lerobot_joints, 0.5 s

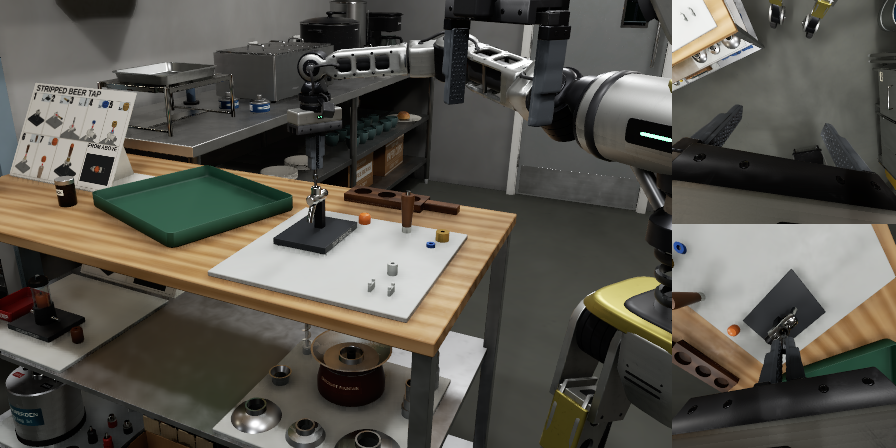R joints 41 101 -52 61 -77 85 -133, 248 -708 1037, 0 0 -100, 99 10 0, 7. L joints 140 8 -109 71 -40 98 -121, 404 8 1301, 0 0 -100, 0 100 0, 110. Torso joints 475. Base. Camera 811 452 1406, -43 -82 -37, -88 47 0
{"right_j1.pos": 41.1, "right_j2.pos": 101.2, "right_j3.pos": -52.5, "right_j4.pos": 61.3, "right_j5.pos": -77.3, "right_j6.pos": 84.5, "right_j7.pos": -133.3, "right_grip.pos": 6, "left_j1.pos": 140.2, "left_j2.pos": 7.5, "left_j3.pos": -108.9, "left_j4.pos": 71.0, "left_j5.pos": -40.1, "left_j6.pos": 98.1, "left_j7.pos": -121.3, "left_grip.pos": 100, "t1.pos": 474.8, "forward.pos": 0.0, "left.pos": 0.0, "turn_left.pos": 0.0}

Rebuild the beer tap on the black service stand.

{"right_j1.pos": 40.2, "right_j2.pos": 100.7, "right_j3.pos": -57.0, "right_j4.pos": 61.9, "right_j5.pos": -74.8, "right_j6.pos": 79.6, "right_j7.pos": -133.4, "right_grip.pos": 0, "left_j1.pos": 140.2, "left_j2.pos": 7.5, "left_j3.pos": -108.8, "left_j4.pos": 71.0, "left_j5.pos": -40.1, "left_j6.pos": 98.1, "left_j7.pos": -121.3, "left_grip.pos": 100, "t1.pos": 474.8, "forward.pos": 0.0, "left.pos": 0.0, "turn_left.pos": 0.0}
